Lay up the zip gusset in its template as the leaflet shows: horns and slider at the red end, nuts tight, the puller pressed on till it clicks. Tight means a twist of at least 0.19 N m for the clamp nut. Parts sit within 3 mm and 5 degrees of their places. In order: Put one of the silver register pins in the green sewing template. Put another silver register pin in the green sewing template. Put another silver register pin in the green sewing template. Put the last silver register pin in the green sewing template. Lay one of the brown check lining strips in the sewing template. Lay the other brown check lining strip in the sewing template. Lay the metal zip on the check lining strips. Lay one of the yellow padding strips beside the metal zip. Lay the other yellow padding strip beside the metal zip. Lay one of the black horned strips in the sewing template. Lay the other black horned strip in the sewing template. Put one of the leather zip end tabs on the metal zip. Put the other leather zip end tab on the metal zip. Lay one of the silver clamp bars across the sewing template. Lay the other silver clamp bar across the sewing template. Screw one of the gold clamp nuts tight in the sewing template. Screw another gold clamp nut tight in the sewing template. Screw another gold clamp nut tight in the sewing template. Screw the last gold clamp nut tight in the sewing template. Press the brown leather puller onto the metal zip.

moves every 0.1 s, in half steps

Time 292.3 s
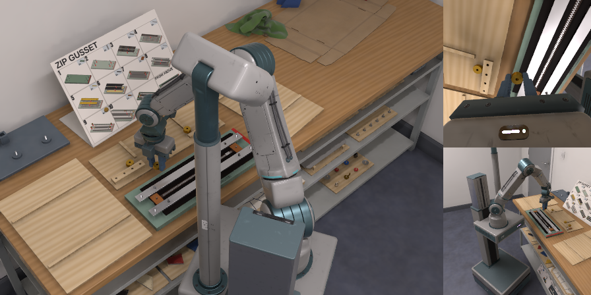C546 R448834542500600501593500464024e512718521

R500502395498396500500
R499502397498396500500
R498500401500400498500
R500502418500414498500
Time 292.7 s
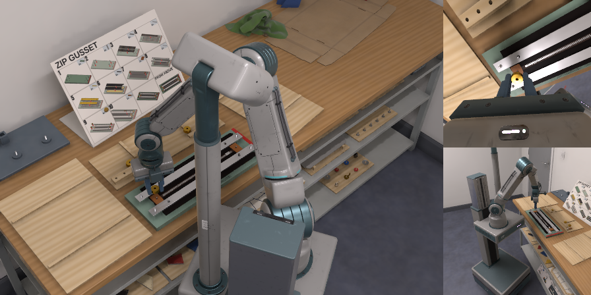C546 R448834520500600501591500541024e513716519

R499506438498432500500
R501516465498460500500
R500520484500482500500
R500514494
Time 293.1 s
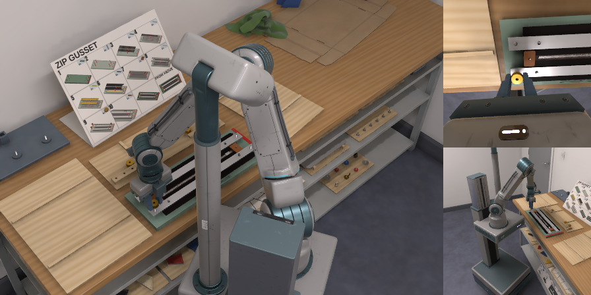C546 R448836511500600500573500569024e511717520

hold
hold
hold
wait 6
R502502500
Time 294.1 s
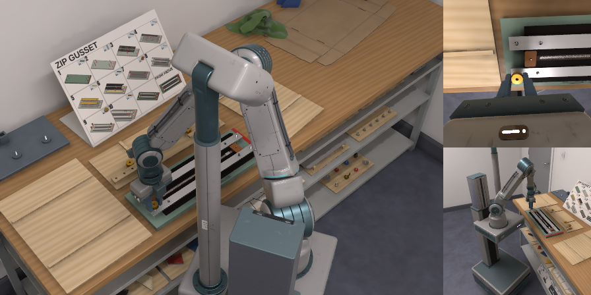C546 R448838510500600500572500570024e511717520

R502506500
R500510500
R500510500
R500510500
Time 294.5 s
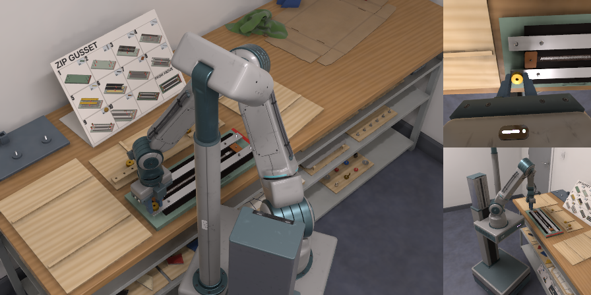C546 R448840510500600500572500570024e510718521

R500508500
hold
hold
hold
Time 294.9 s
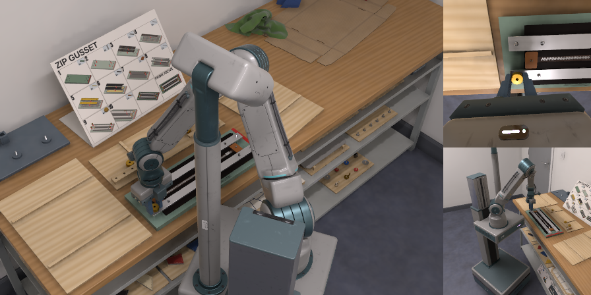C546 R448841510500600500572500570024e509719522

R500500500500550500500
R502500500500598502500
R502498500500616502500
R502498500500616502500
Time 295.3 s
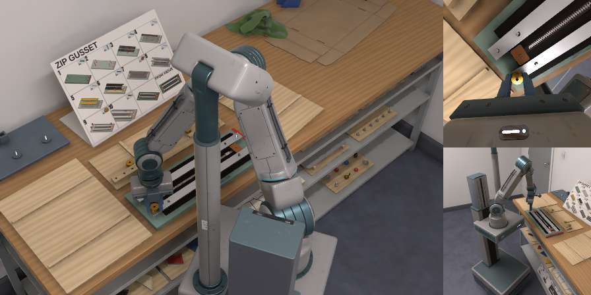C546 R448841510500600500600500507023e507716515

R502498499500616502500
R502498499500618502500
R502498499500618502500
R502498499500616502500
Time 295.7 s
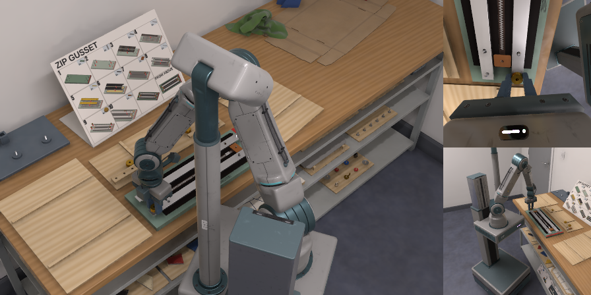C546 R448841510500600500568500427023e503712507

R502498499500616502500e484488459
R503498497500618502500
R501498496500618502500
R501498496500616502500
